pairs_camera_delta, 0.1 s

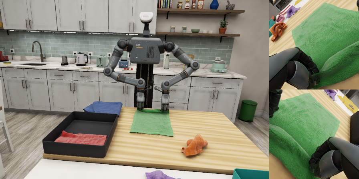R 62 162 1487, -2 88 48, -8 47 -88, 0, tips 18 45 121, 24 54 123, 6 57 124, -13 53 121. L 247 176 1461, 0 89 46, 8 -45 89, 2, tips 17 -40 122, 25 -58 124, 6 -59 124, -13 -54 121. Base. Camera 1388, 3 -96 -28

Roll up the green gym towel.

R: position x=+1 y=-2 z=+9 rotation rx=+1.8 ry=+0.1 rz=-0.1 thumb thumb_x=+1 thumb_y=+6 thumb_z=-2 index index_x=+0 index_y=-5 index_z=-2 middle middle_x=+0 middle_y=-4 middle_z=-2 ring ring_x=+0 ring_y=+0 ring_z=+0 | L: position x=+1 y=-1 z=+7 rotation rx=+1.4 ry=+0.1 rz=-0.3 grip=-2 thumb thumb_x=+1 thumb_y=-11 thumb_z=-4 index index_x=-1 index_y=+8 index_z=-3 middle middle_x=+0 middle_y=+5 middle_z=-2 ring ring_x=+0 ring_y=+0 ring_z=+0
